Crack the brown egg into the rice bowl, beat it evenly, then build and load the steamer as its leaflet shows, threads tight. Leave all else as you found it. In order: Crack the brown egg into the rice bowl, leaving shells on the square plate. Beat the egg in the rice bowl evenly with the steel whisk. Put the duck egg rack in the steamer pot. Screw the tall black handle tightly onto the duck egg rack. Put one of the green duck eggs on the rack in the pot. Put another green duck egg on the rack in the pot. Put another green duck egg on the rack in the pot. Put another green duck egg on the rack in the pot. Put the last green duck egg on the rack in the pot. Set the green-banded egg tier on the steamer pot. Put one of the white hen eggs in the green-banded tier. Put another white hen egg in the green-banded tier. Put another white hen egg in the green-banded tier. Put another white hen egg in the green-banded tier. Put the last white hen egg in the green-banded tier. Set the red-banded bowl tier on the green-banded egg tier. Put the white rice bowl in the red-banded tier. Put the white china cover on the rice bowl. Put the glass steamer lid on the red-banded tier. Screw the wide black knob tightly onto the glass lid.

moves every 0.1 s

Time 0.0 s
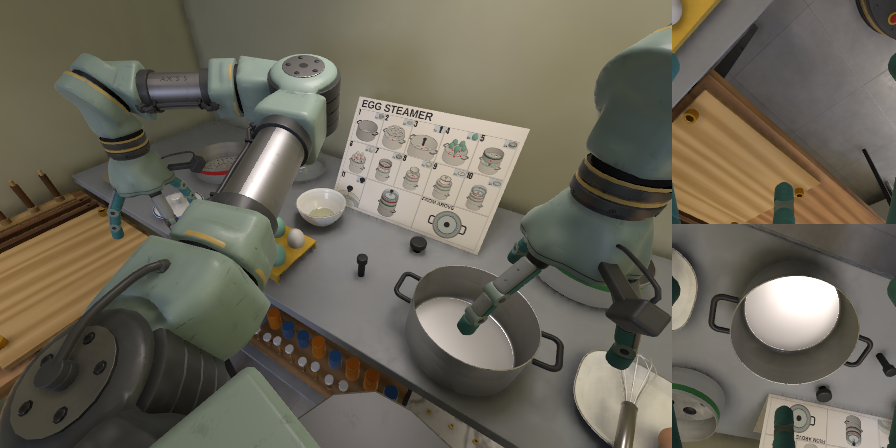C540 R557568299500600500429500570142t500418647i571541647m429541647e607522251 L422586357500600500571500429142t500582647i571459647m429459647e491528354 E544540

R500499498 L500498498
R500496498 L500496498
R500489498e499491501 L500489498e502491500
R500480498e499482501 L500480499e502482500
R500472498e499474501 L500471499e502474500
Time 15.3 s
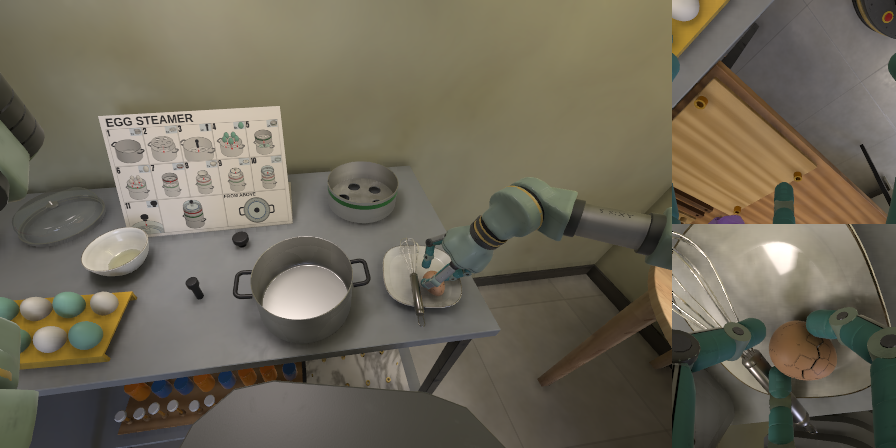C544 R555628347464592514537528411039t500475646i526512647m473512647e625558290 L358584276500600500600500492142t500582647i571459647m429459647e412527319 E504544

Ri495503500m507502500
Ri494502499m508502499
Rm509502499
Ri493501498m509502498
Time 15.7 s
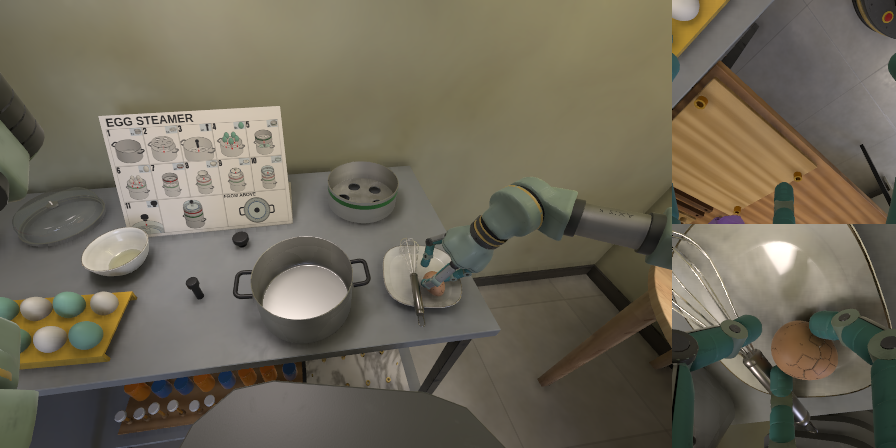C544 R555627347464592513537528411041t500474647i526514648m474513648e625557290 L358584276500600500600500492142t500582647i571459647m429459647e412527319 E504544

Rm510502498
Ri492501498m511502497
R501498498i491500498
R504491497m512501497
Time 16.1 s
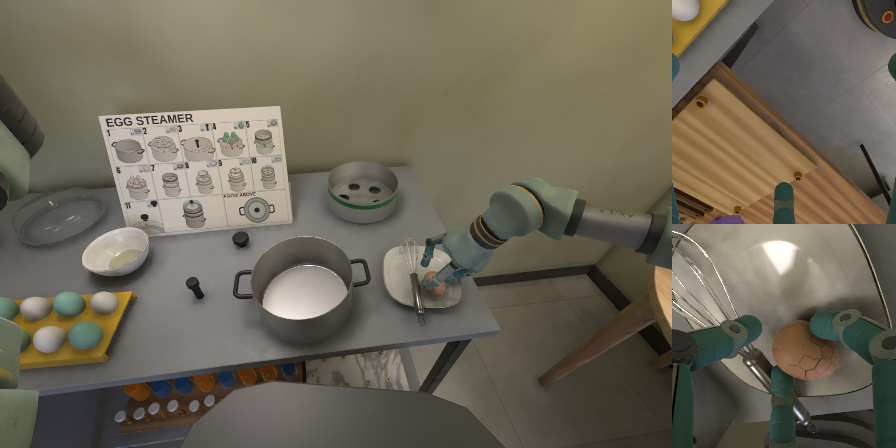C544 R555627347464592513537527411041t500474647i526514648m474513648e625557290 L358584276500600500600500492142t500582647i571459647m429459647e412527319 E504544

R507483496i490499497m512501496
R509473496i489499497m512500496
R508467496i487498496m512499496
R505457497m512498496
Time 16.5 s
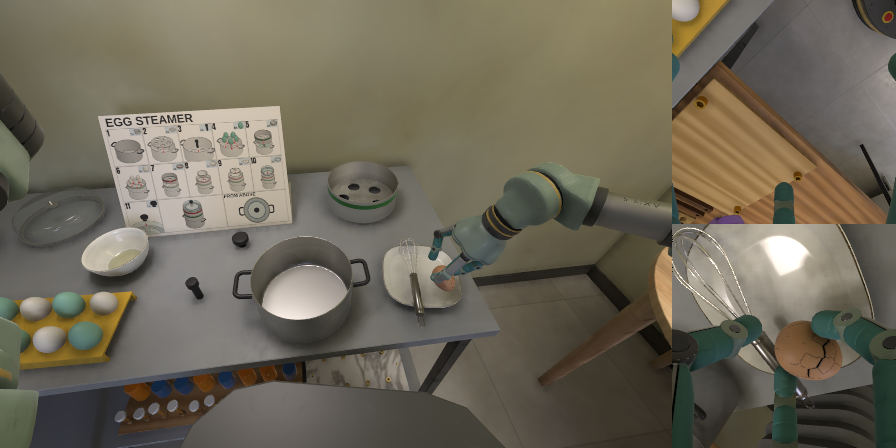C544 R558619345464592514537528411041t500474647i527515648m475515647e627554287 L358584276500600500600500492142t500582647i571459647m429459647e412527319 E504544

R503450498i486498496m513498496e502473498 Le502501501
R501445499i485497495m513497495e500469499
R500444499
R500450499i484497495m514497495
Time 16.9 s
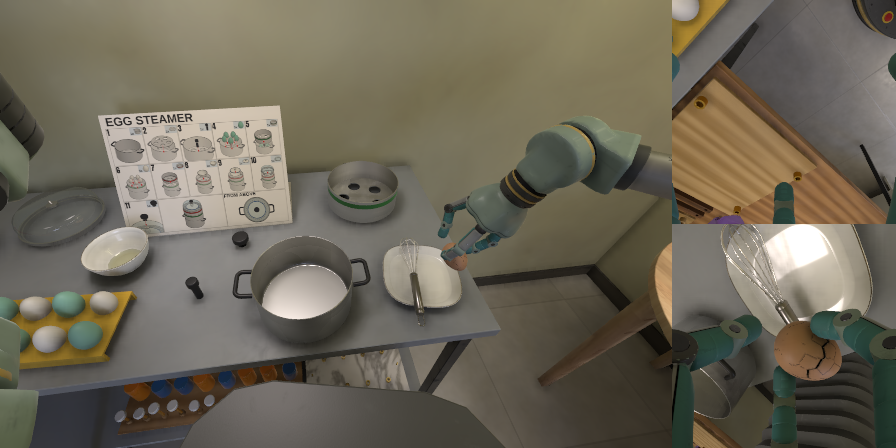C544 R558600345464592514537528412041t500474647i526514647m475515647e628543286 L358584276500600500600500492142t500582647i571459647m429459647e412527318 E504544

R500458499i483497494m515497495
R500474499m515496495
R500486498i482496494
R500496499i482496494m516496495
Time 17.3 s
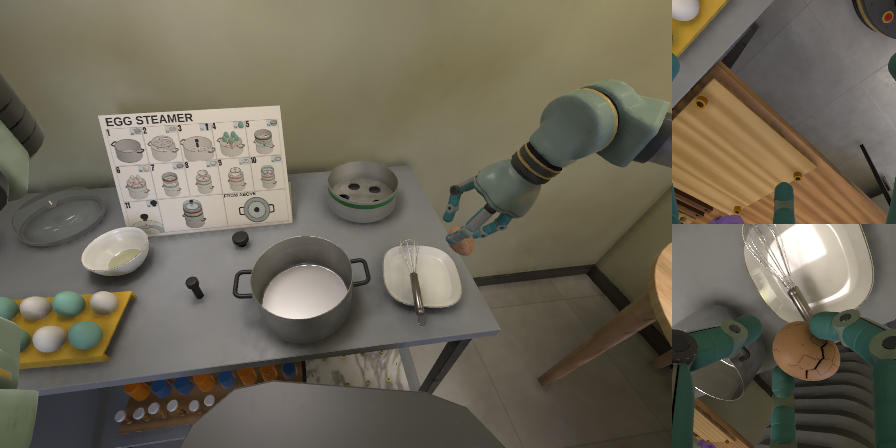C544 R558591345464592514538528411040t500474647i525514647m474514647e627538286 L358584276500600500600500492142t500582647i571459647m429459647e412527319 E504544

Ri482496494
Ri481496494m518497495
Rm518496494
Ri481496493m519496493
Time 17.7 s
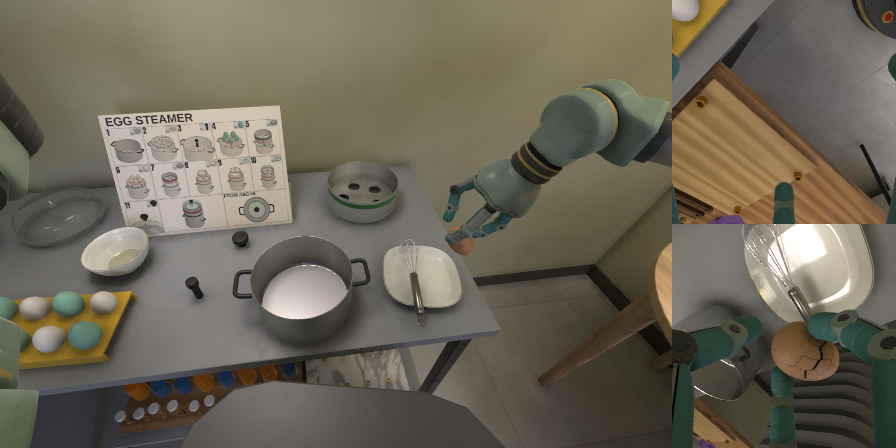C544 R558591345464592513538527411040t500474647i525513647m474514647e627538286 L358584276500600500600500492142t500582647i571459647m429459647e412527318 E504544

Rm520496493
Ri480497493 B500501501
Rm521496493 B500503502
Ri479497492m522496492 B500505503
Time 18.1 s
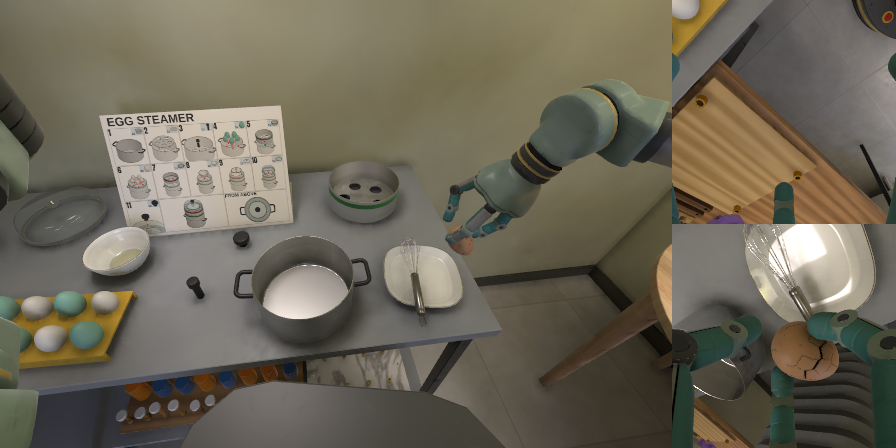C544 R558591345464592513538528411039t500474647i525513647m474513647e627538286 L358584276500600500600500492142t500582647i571459647m429459647e412527319 E504544

B500507503
Rm523496492 B500508504
Ri478497492m523496491 B501510505
B501510506
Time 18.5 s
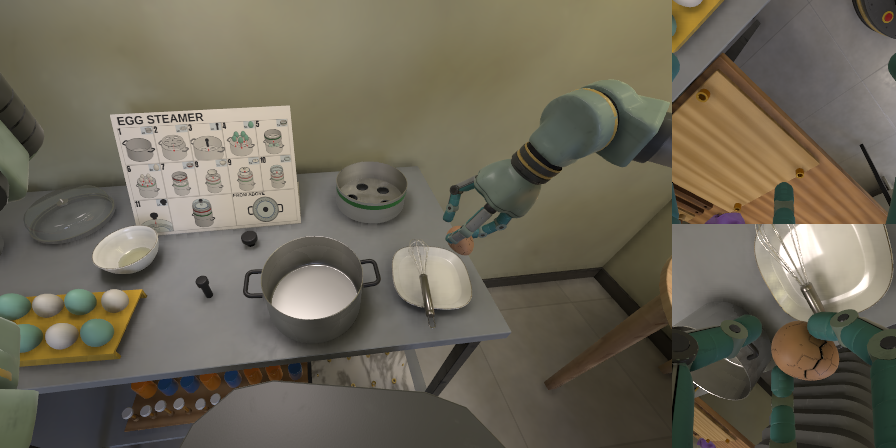C544 R558591345464592514538528411039t500474647i525513647m474513647e628538285 L358584276500600500600500492142t500582647i571459647m429459647e412527319 E504544

Rm524496491 B501511506
Ri477497491 B500511506
Rm525496490 B500511506
R500498498i476497491 B500511506
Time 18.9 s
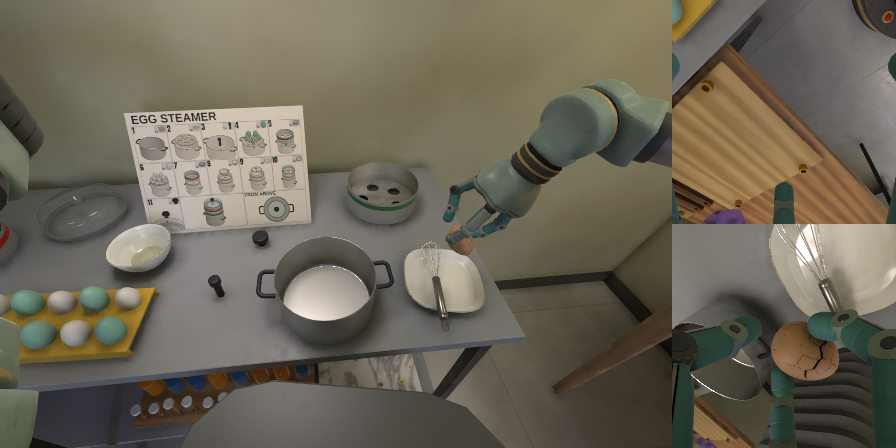C544 R558591345464592513538527411039t500474647i525513647m475513647e628538285 L358584276500600500600500492142t500582647i571459647m429459647e413527319 E504544

Rm526496490 B500510506
B500509505
Ri475497490m527495489 B501508505
B501507504
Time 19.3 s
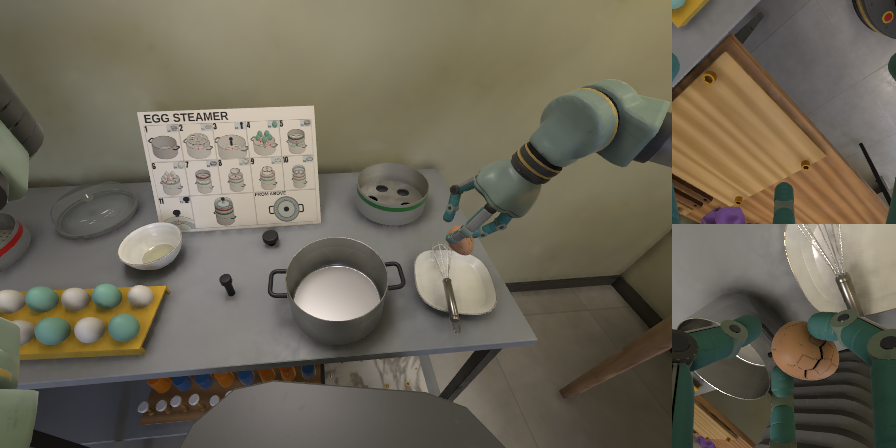C544 R558591345464592514538528411039t500474647i525513647m475513647e628538285 L358584276500600500600500492142t500582647i571459647m429459647e413527319 E504544

B500506503
Ri474497490m528496488 B500504502
hold
Ri473497489m529495488
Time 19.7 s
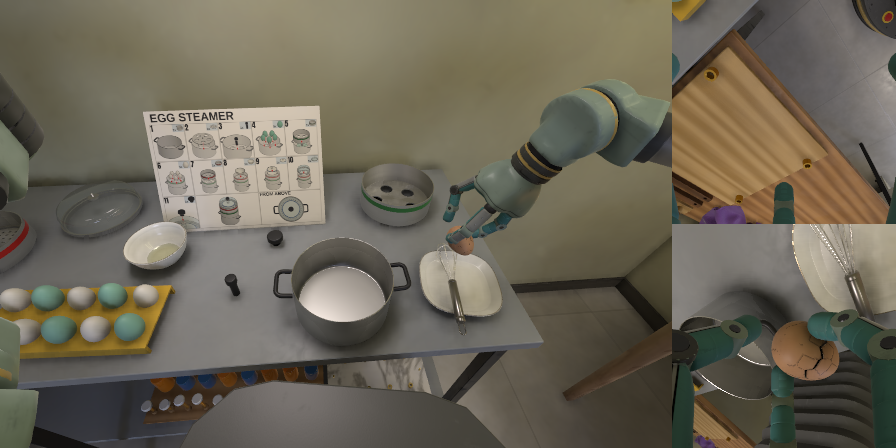C544 R558591345464592513538527411039t500474647i525513647m475513647e628538286 L358584276500600500600500492142t500582647i571459647m429459647e412527319 E504544

B500501500
Rm529495487 B500503501
Ri472496489m530495487 B500505503
Ri472496489 B500506504
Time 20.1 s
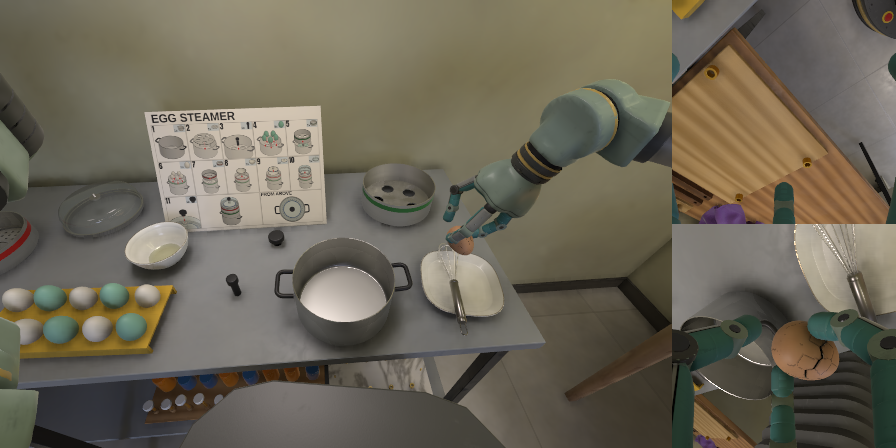C544 R558591345464592513537528411039t500474647i525513647m475513647e627538285 L358584276500600500600500492142t500582647i571459647m429459647e412527319 E504544

Ri472496488m531495486 B500507504
Ri471496488 B500509504
B500510505
Ri470496487 B501510506
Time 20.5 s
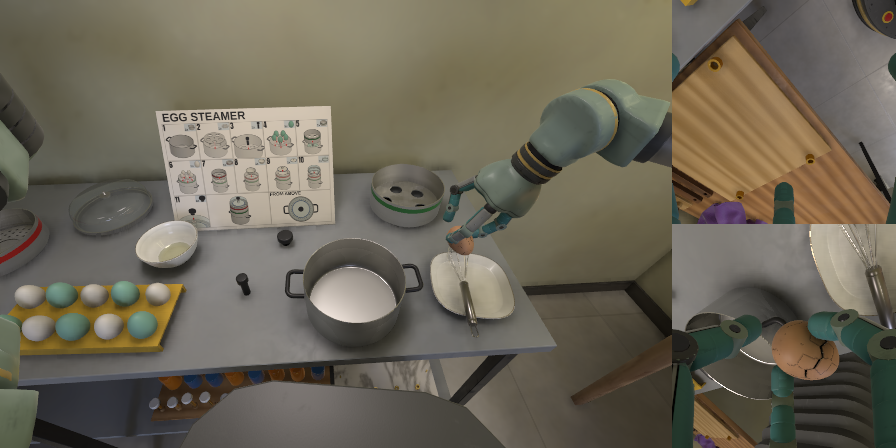C544 R558591345464592513538528411039t500474647i525513647m475513647e628538285 L358584276500600500600500492142t500582647i571459647m429459647e412527319 E504544

Rm532495486 B501510506
Rm532495485 B501511506
Ri469496486 B500512506
Rm533495485 B500511506
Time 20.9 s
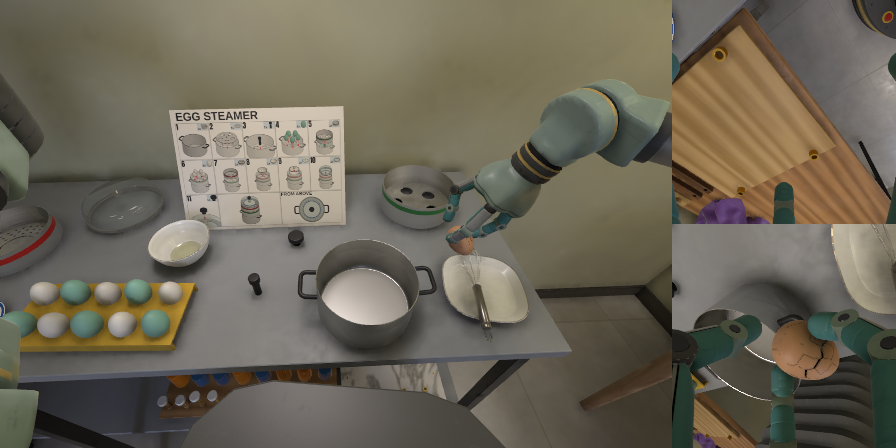C544 R558591345464592513538527411039t500474647i525513647m475513647e628538285 L358584276500600500600500492142t500582647i571459647m429459647e412527318 E504544

B500511506
Ri468496485m533495484 B500510506
B500510506
Ri467496485m534496484 B501509505
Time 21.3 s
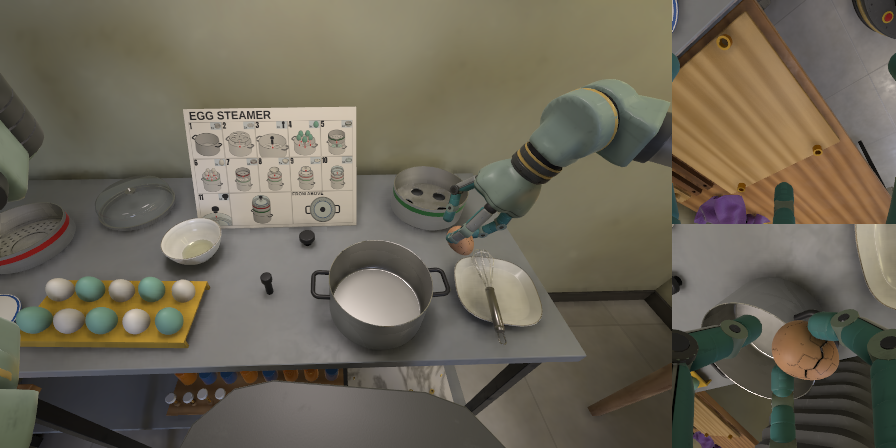C544 R558591345464592514538527411039t500474647i525513647m475513647e627538286 L358584276500600500600500492142t500582647i571459647m429459647e412527318 E504544

B501508504
Ri467496484m534495483 B500507503
Ri466496484 B500505503
Rm535495483 B500504502
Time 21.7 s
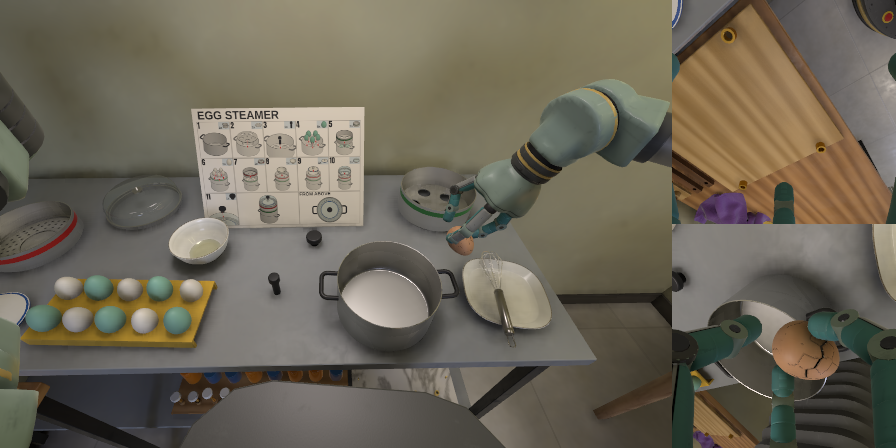C544 R558591345464592513538527411039t500474647i525513647m475513647e628538285 L358584276500600500600500492142t500582647i571459647m429459647e412527318 E504544

hold
Ri465495483m535495482
B500501501
Rm536495482 B500503502
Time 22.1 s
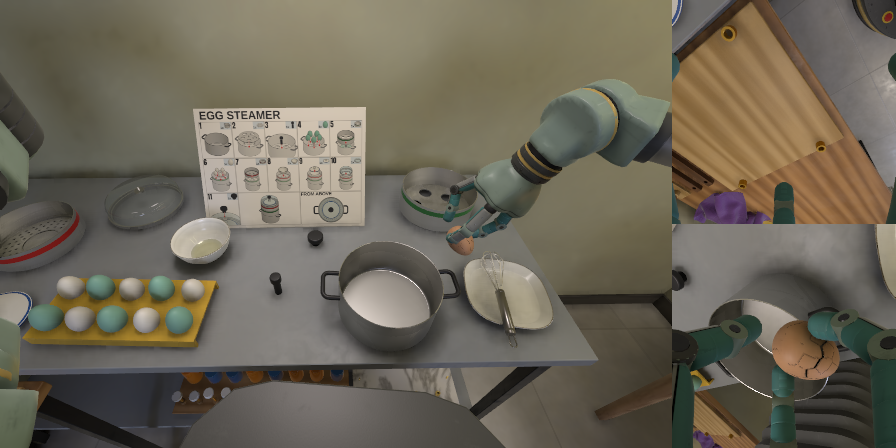C544 R558591345464592514538528411039t500474647i525513647m476513647e627538286 L358584276500600500600500492142t500582647i571459647m429459647e412527319 E504544

B500505503
Ri464495482m536495481 B501506503
B501507504
Rm537495481 B500508504
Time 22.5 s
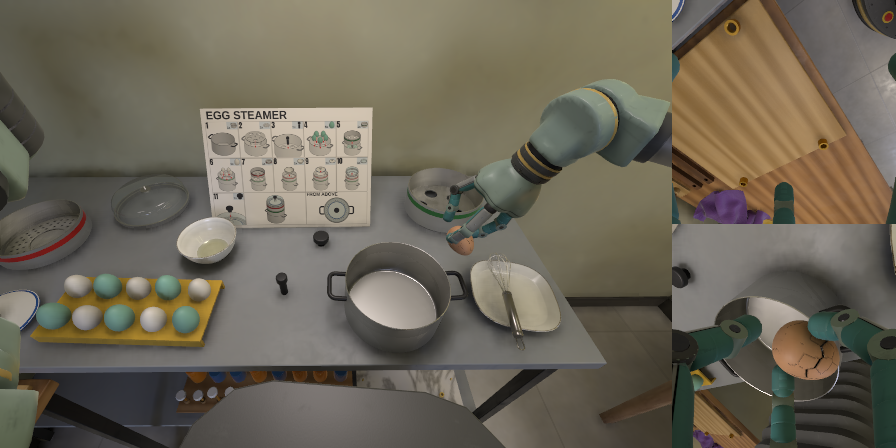C544 R558591345464592513538527411039t500474647i525513647m476513647e628538285 L358584276500600500600500492142t500582647i571459647m429459647e413527319 E504544

Ri463495481 B500510505
B500511506
B501511506
Ri462495480m537495480 B500511506
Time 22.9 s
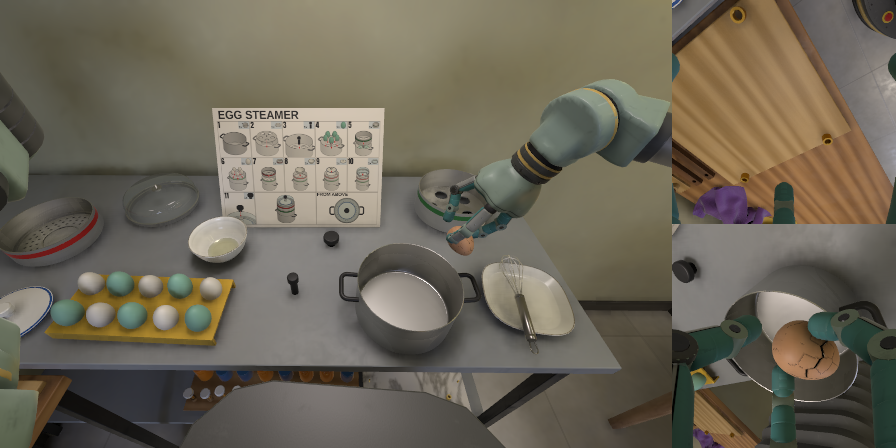C544 R558591345464592514538528411039t500474647i525513647m476513647e628538285 L358584276500600500600500492142t500582647i571459647m429459647e413527319 E504544

Rm538495480 B501511506
B500511506
Ri461495480m538494480 B501510506
Ri461495479 B500509505
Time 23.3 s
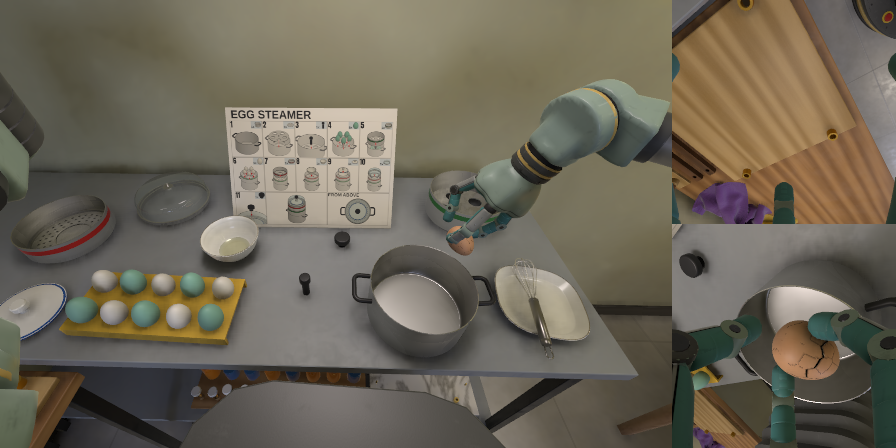C544 R558591345464592513538527411039t500474647i525513647m476513647e628538285 L358584276500600500600500492142t500582647i571459647m429459647e413527319 E504544

Rm539494479 B500508505
B500507504
Ri460494478 B500506503
B500505502
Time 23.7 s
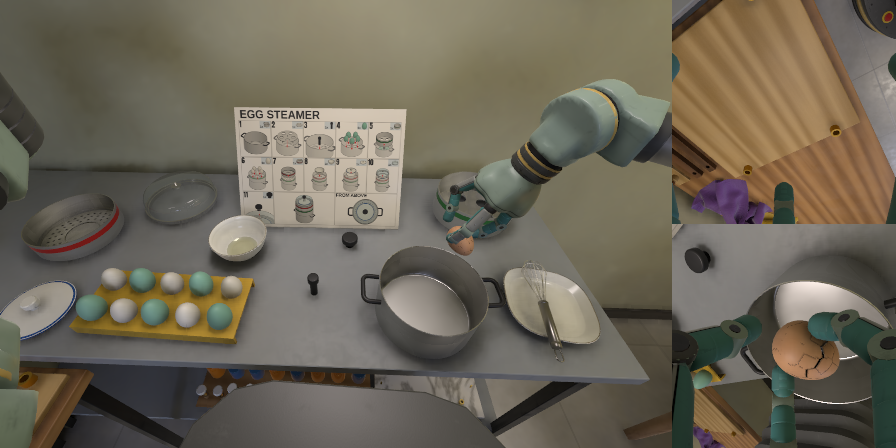C544 R558591345464592513538527411039t500474647i525513647m476513647e628538286 L358584276500600500600500492142t500582647i571459647m429459647e412527319 E504544

hold
Rm540494478 B501503502
Ri459494478 B501511506
B501524514
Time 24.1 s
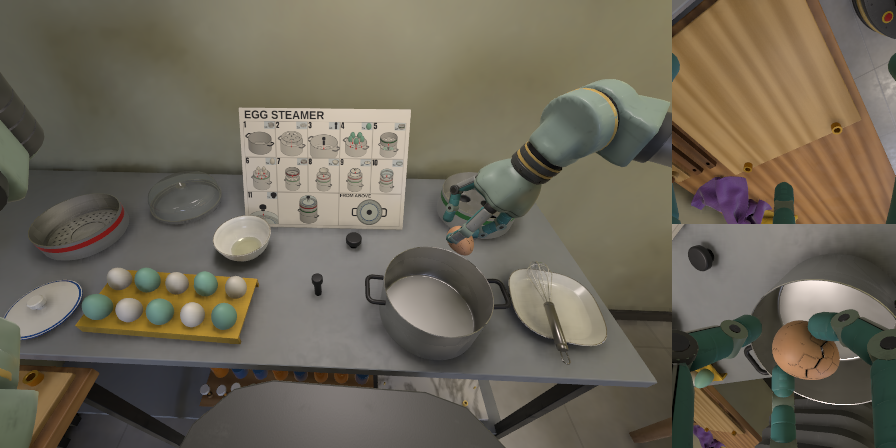C544 R557592345464592514537528411039t500474647i525513647m476513647e626538285 L357583276500600500600500492142t500582647i571459647m429459647e411527319 E504544

B501539521
B501550527
B501558531
Ri459495478 B500560533
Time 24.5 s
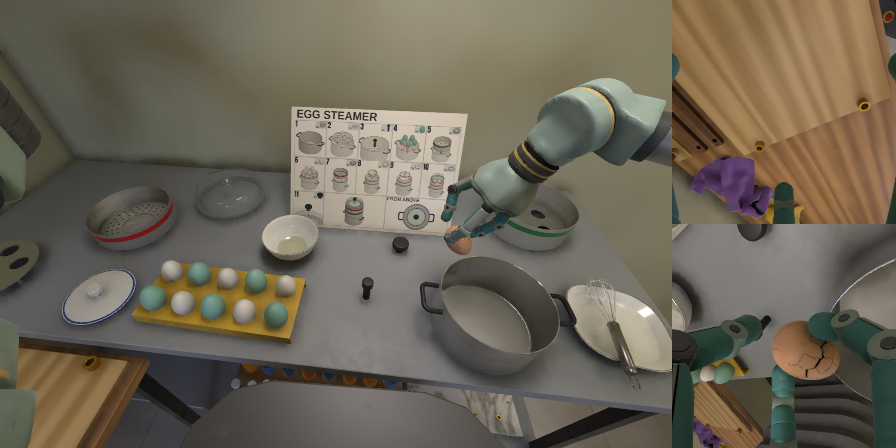C544 R557591345464592513538527412039t500474647i525513647m476513647e631538284 L357585276500600499600500492142t500582647i571459647m429459647e415527318 E504544

B501558532
B501550527
B501538521
Rm541495478 B500524514
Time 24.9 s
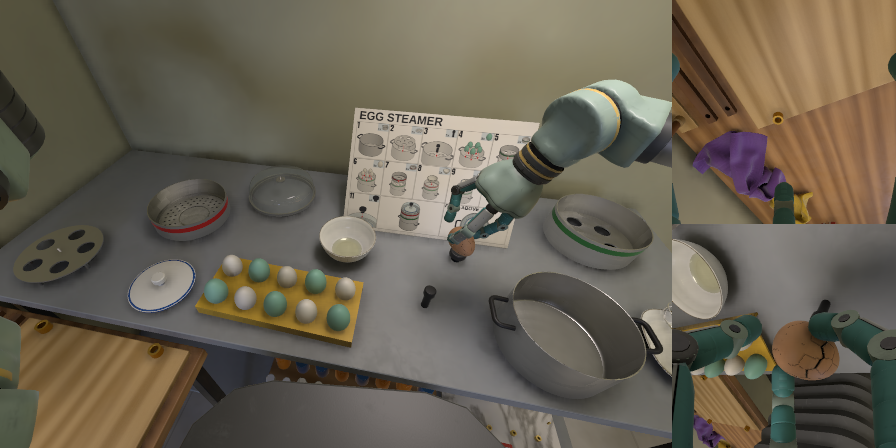C544 R559591345465593513538527411039t500474647i525514647m476513647e631538284 L359585276501600500600499492142t500582647i571459647m429459647e416526319 E504544

hold
hold
hold
hold
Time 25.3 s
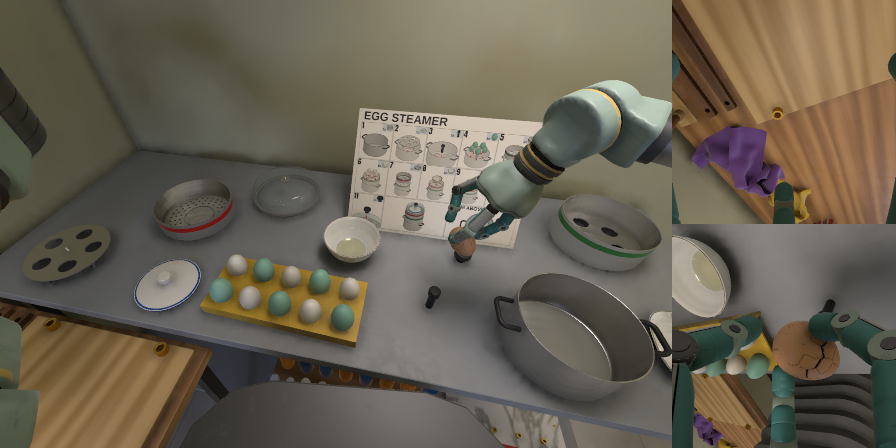C544 R558592345464592514537528411039t500474647i525514647m476514647e627538285 L358583276500600500600500492142t500582647i571459647m429459647e412526319 E504544

hold
hold
hold
hold
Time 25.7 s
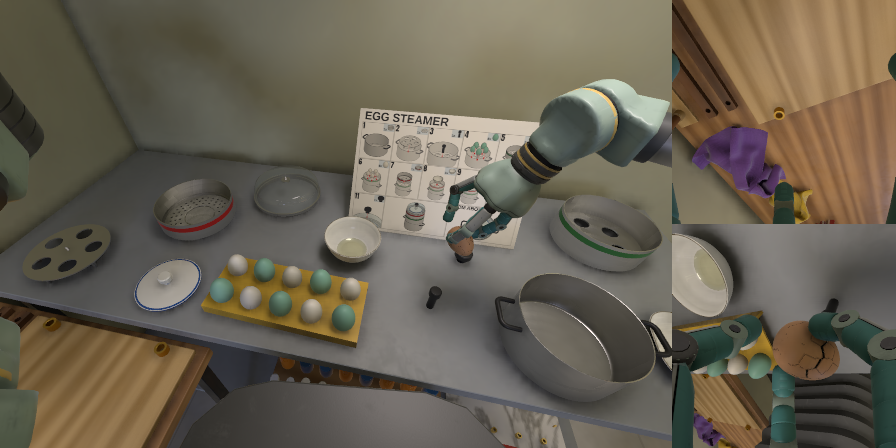C544 R558591345464592513538527411039t500474647i525514647m476514647e628538286 L358584276500600500600500492142t500582647i571459647m429459647e412527318 E504544

hold
R495502502497509499500 L516500509503506498500t500498500i498501500m502501500
R487504506494519497500i459495477 L530503519507512495500t500490500i491505500m509505500
R479507510491528495500 L544505530510518492500t500488500i490506500m510506500
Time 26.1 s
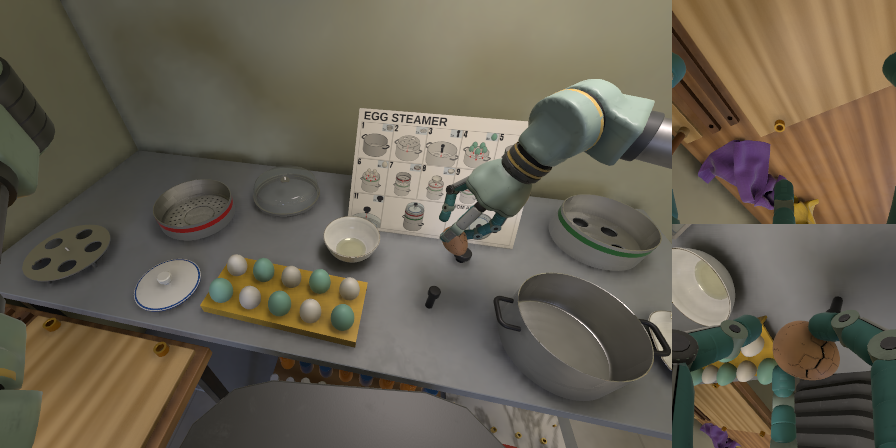C544 R555593347468594514526523406039t500474647i525514647m476514647e625538288 L364585280504600504599497484135t500576647i565462647m435462647e415526320 E504544

R477507512490532495500 L550506535512520491500t500489500i490506500m510506500
R476507512490533495500 L553506537512522490500t500493500i491505500m509505500
R477507511490533496500m541495477 L554506537513522490500t500494500i490506500m510506500
R477508511490533497500 L553506536513522490500t500495500i490506500m510506500
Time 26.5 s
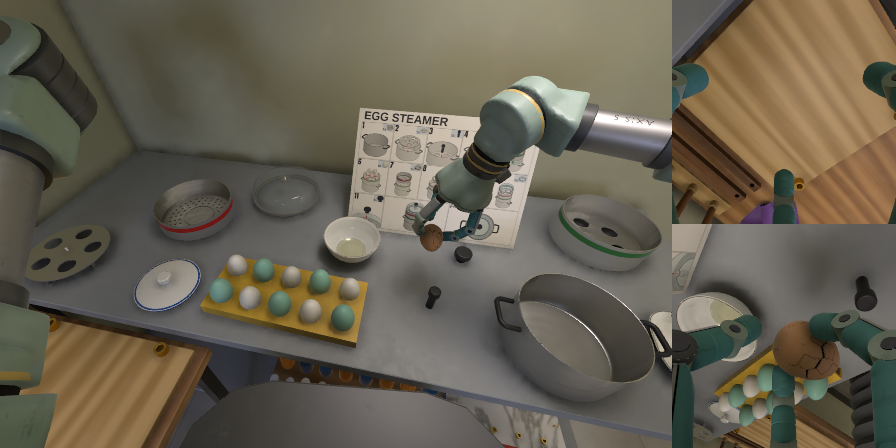C544 R548596351478597512488510401039t500474647i525514647m476514647e616536297 L383588293518597516590490458110t500565647i554469647m446469647e427521322 E504544

R477508511489534498500 L553506536513522490500t500494500i490506500m510505500
R477508511489534499500 L554506536512522490500t500493500i490506500m510506500
R477508512489534500500m541496477 L553506537512522490500t500492500i490506500m510506500
R478508512489533501500 L554506537513522490500t500492500i490506500m510506500
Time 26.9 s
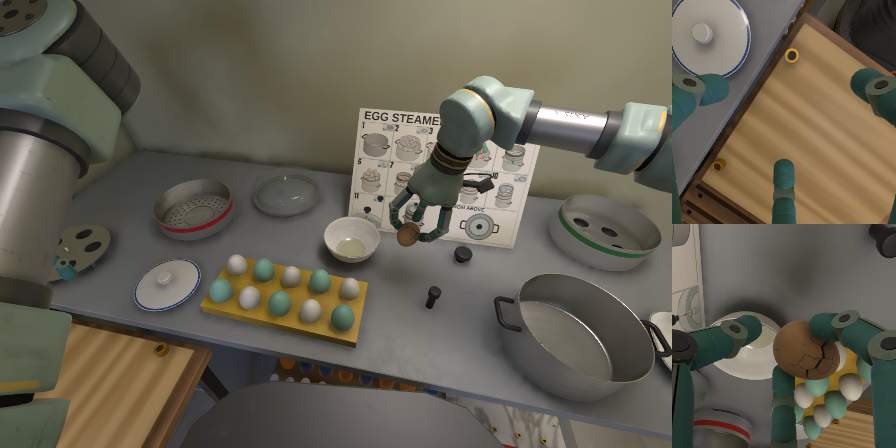C544 R540599356483598507450497414039t500474647i525514647m476514647e605537306 L402590307534591522574488434086t500557647i542476647m458476647e440517323 E504544

R478508512489533503500 L553506537513522490500t500492500i490506500m510506500
R478508511489533504500 L553506537513522490500t500491500i490506500m510506500e533497500
R478507511490533505500 L553507537512521490500t500492500i495502500m505503500
R478507511491533506500i458495477 L553507538513521490500t500489500i495502500m505503500
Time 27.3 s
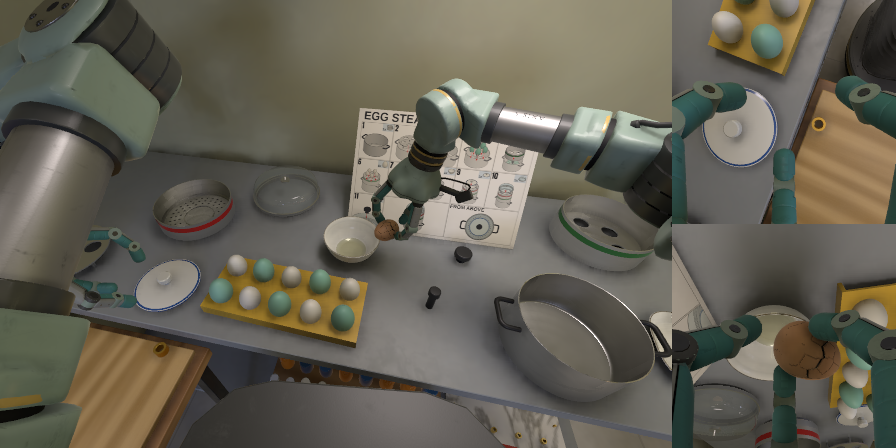C544 R532602360480598501421484441039t500474647i525514647m476514647e596541311 L421593320551583524553492416065t500547647i533481647m467481647e451516322 E504544

R478508511492533507500 L553507538513521490500t500488500
R478508511492534508500 L553506538513522490500t500497499i494504498m506503498
R479508511493534509500 L553506537513522490500t500489497i484510494m516509494
R479508511493533510500m541494477 L554506538513522490500t500496499i497502499m503502499
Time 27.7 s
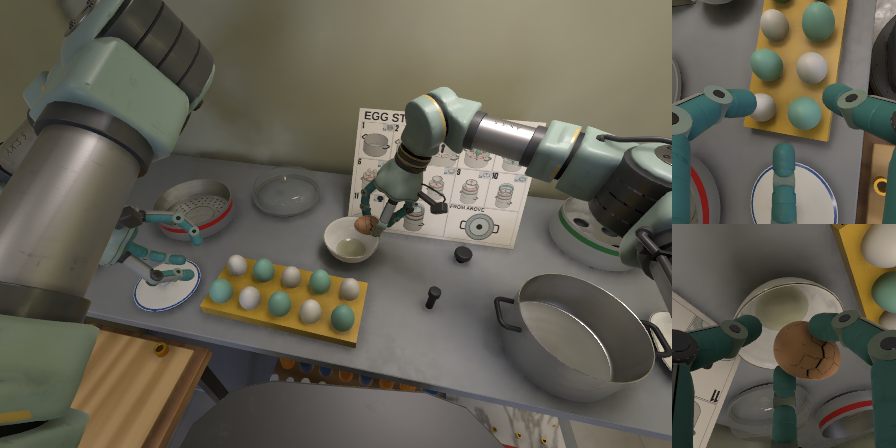C544 R524605364471596501406472480039t500474647i525514647m476515647e591547314 L440595333566572520528501404043t500536645i523487644m477487644e459515321 E504544

R479508511494533510500 L554507538513522490500t500488498i491505497m509505497
R480507510495530509500 L554507538513522490500t500501501i509495503m491495503
R483506508496526508500 L553507538513521490500
R489503504497517505500 L553507538513521490500
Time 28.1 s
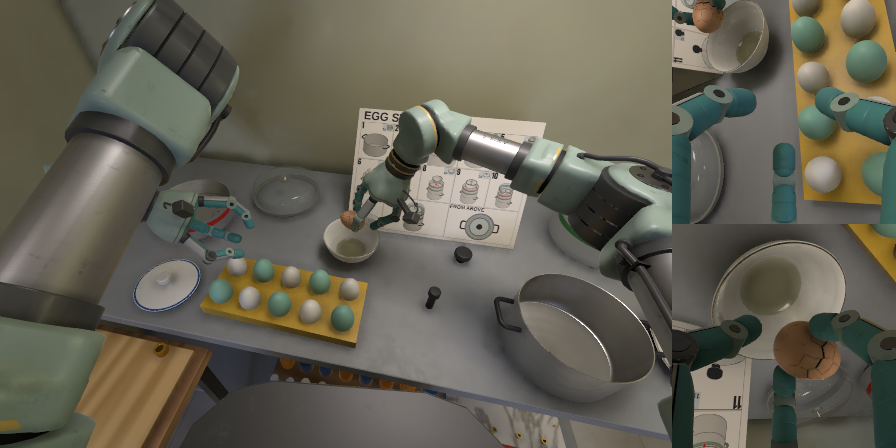C544 R517608368463592507409462515039t500474647i525514647m476514647e589554314 L459598347579561510503514401049t500534646i528484646m472484646e465518321 E504544

L553507539513521490500t500502501
L553507539513521491500
L553506539513521491500
L553506539513521490500
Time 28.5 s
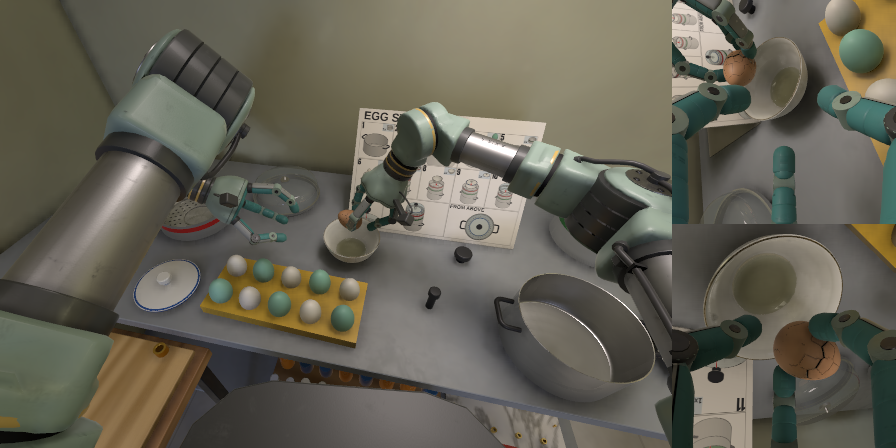C544 R516609368462592507410461519039t500474647i525514647m476514647e589556314 L479600360586551497479529407053t500535647i530483646m470483646e467524323 E504544

L552506538512521490500e499542509
R500499499 L547506535511519491500e497547509
L540506528510516493500e496548509
L525503517507510495500e495534505
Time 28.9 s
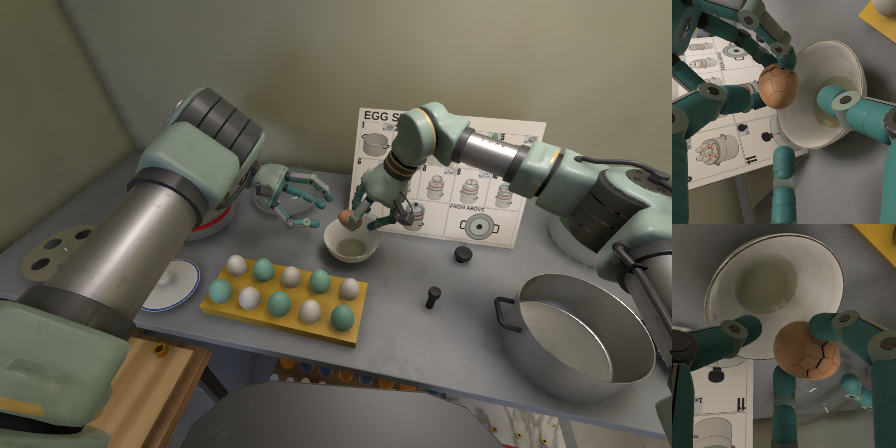C544 R516609368462592507410461519039t500474647i525514647m476514647e589556314 L495602372589543482462544418053t500535647i530483646m470483646e467538326 E504544

L511501507
Rm541494478
hold
hold
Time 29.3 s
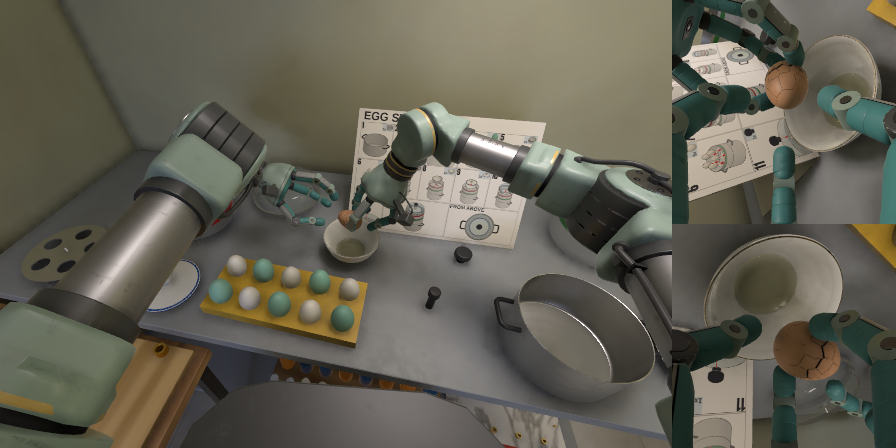C544 R516609368462592507410461519039t500474647i525514647m476514647e589556314 L497603373589542481461546420053t500535647i530483646m470483646e467542326 E504544

hold
hold
L499498498
R498498498
L499497497
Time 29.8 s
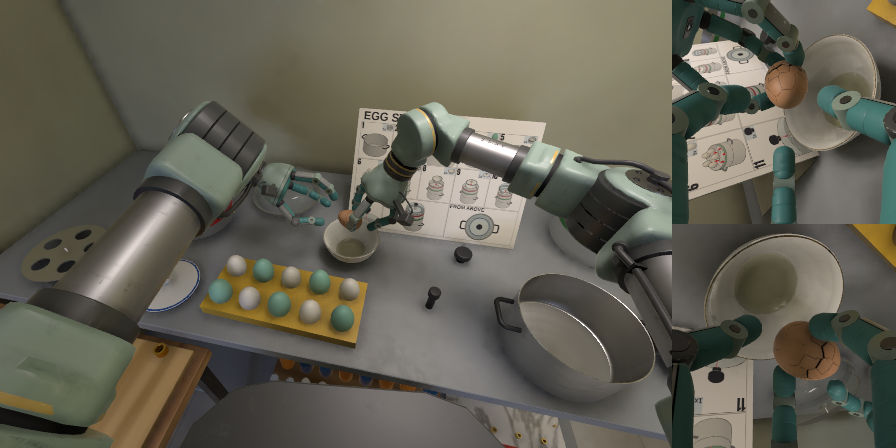C544 R516609368462592507410461519039t500474647i525514647m476514647e589556314 L496603373589542482462545420053t500535647i530483646m470483646e467542326 E504544

hold
R500499499
hold
hold
L503503498499502498500
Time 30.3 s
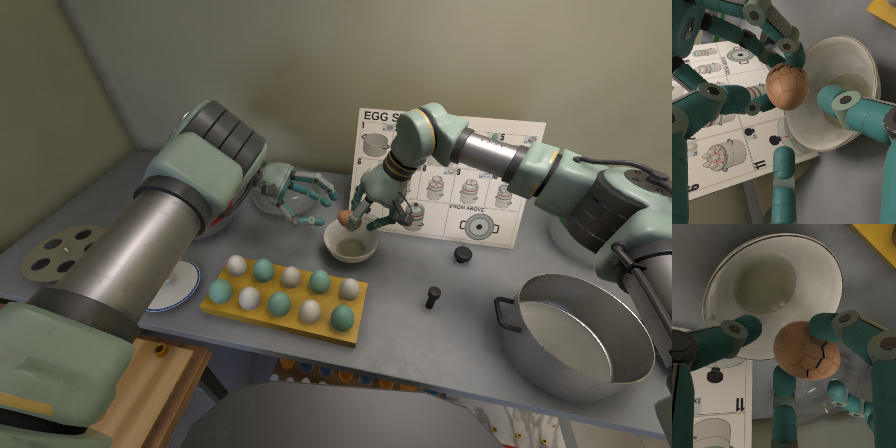C544 R516609368462592507410461519039t500474647i525514647m476514647e588556314 L496602373589542481462545420053t500535647i530483646m470483646e467542326 E504544

Ri458496477m540493478 L507507497499504496500
L511510496499504495500e495528503
L514509496499503496500e501525501
L515507495e507520500
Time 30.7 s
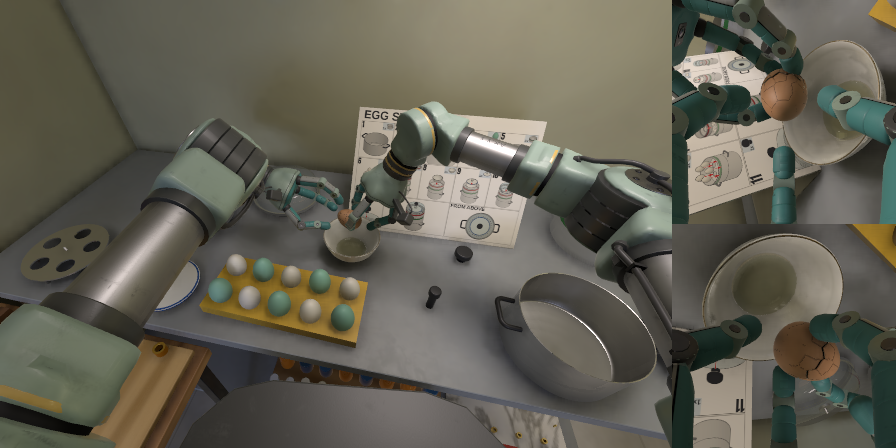C544 R516608368462592507410461519039t500474647i524515647m475514647e589555314 L500605372590537477460546421053t500535647i530483646m470483646e466547327 E504544

Re497501501 L516505494500501499500e508514498
Ri459494477e497499501 L515504494
R500498498 L514504494
L509503496
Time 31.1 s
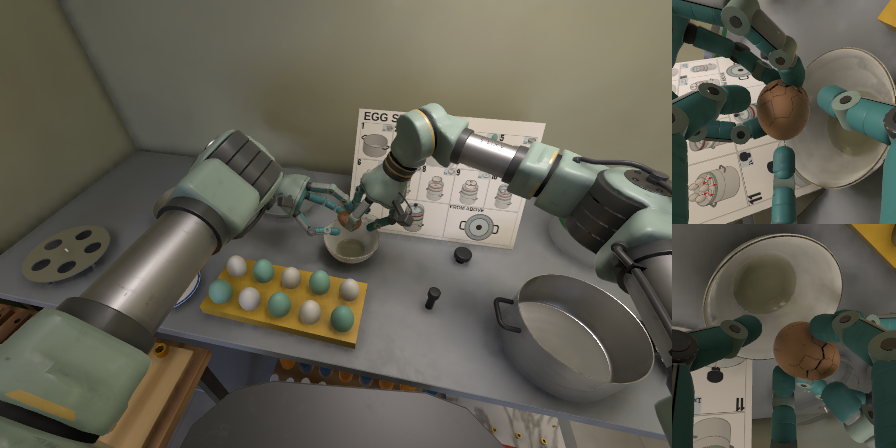C544 R516609368462592507410461519039t500474647i524515647m475514647e588556314 L505608370590537476460546421053t500535647i530483646m470483646e470550326 E504544

hold
L500499498
Rm541494478
hold
L500498498t500496500i496502500m503502500
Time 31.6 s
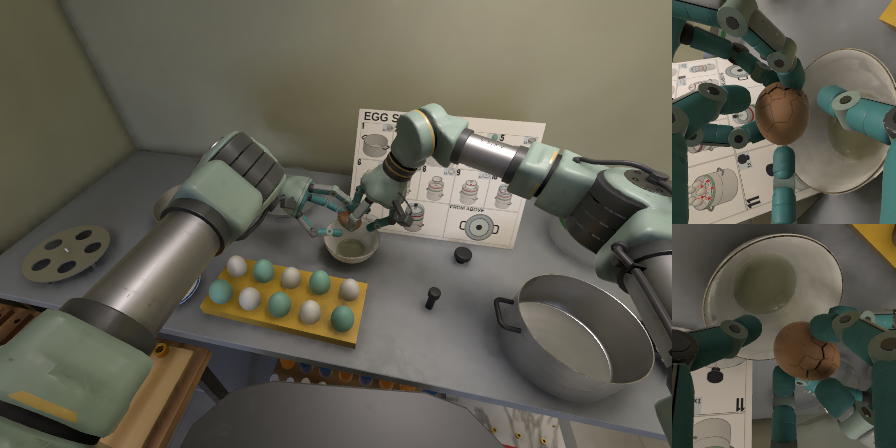C544 R516609368462592507410461519039t500474647i524515647m475514647e588556314 L506609370590537476460546421053t500535647i530483646m470483646e471550325 E504544

Lt500492500i493504500m507504500
Lt500496499i495503499m505503499
Lt500497500i498501500m502501500
Ri459493478 Lt500495500i496502500m504502500
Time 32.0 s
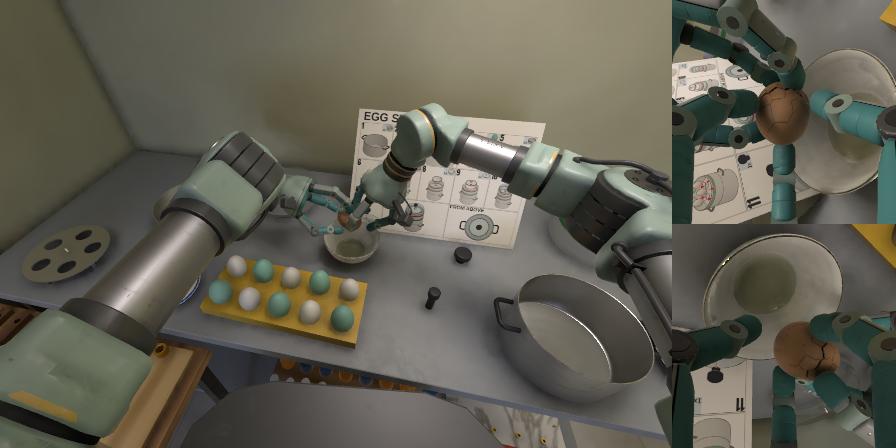C544 R516609368462592507410461519039t500474647i524515647m475514647e588556314 L506609370590537476460546421041t500529646i525486646m475486646e471551325 E504544

Lt500496501
Lt500496500
Lt500498499i497501499m502501499
Lt500495497i493504497m506503497
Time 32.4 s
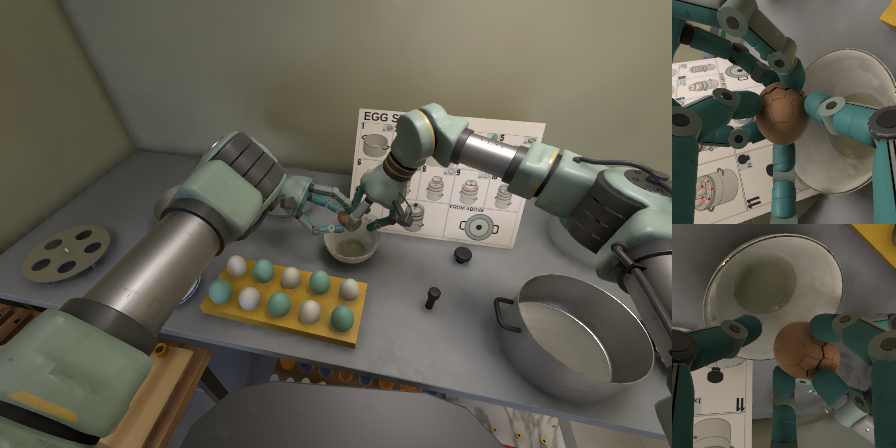C544 R516609368462592507410461519039t500474647i524515647m475514647e588556314 L506609370590537476460546421035t500525647i522487647m477487646e471551325 E504544

Ri460493478 Lt500494498i492505497m507504497
Lt500494498i492505497m508505497
hold
Lt500494498i492504497
hold
Li491505497
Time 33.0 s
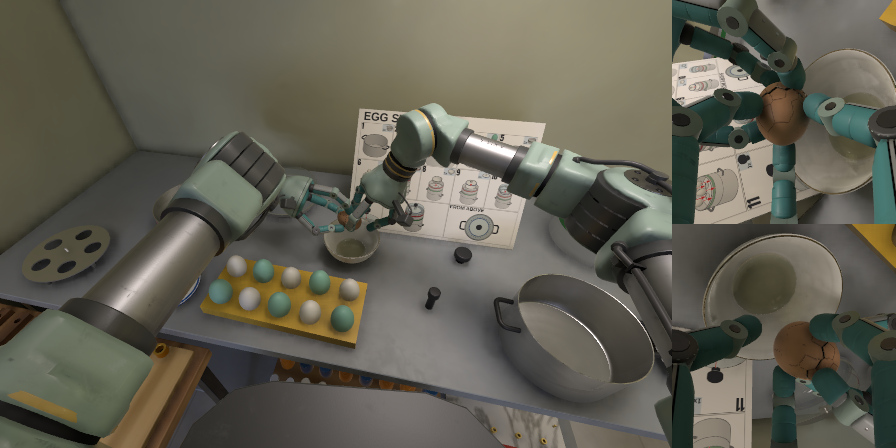C544 R516609368462592507410461519039t500474647i524515647m475514647e588556314 L506609370590537476460546421033t500524646i522488646m478488646e471551325 E504544

Lm508504497
Li491505496m508505497
Ri460492478 Lt500493498m509505497
Li490505496
R501499498
